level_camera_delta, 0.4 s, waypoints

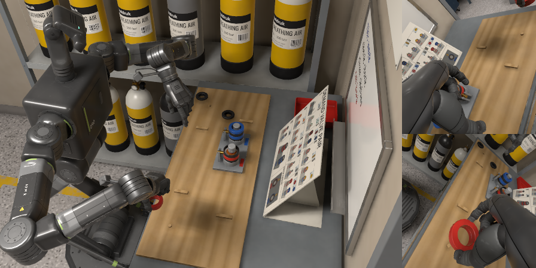R -200 1058 790, 0 100 0, 28 0 96, 34, tips 15 12 125, 15 77 125, 6 44 64, -10 42 57, -22 41 52. L -129 1004 1097, 0 100 1, -59 -1 81, 48, tips 14 -4 124, 14 -89 125, 7 -44 74, -10 -40 66, -21 -39 60. Base. Camera 2049, -4 70 71, 100 5 0

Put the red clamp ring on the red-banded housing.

R500500502500501500485t500508499i501493499m500500500r501499501l501499501 L501499501500500500499t500500500i500500500m500500500r500500499l500500500 B501561500
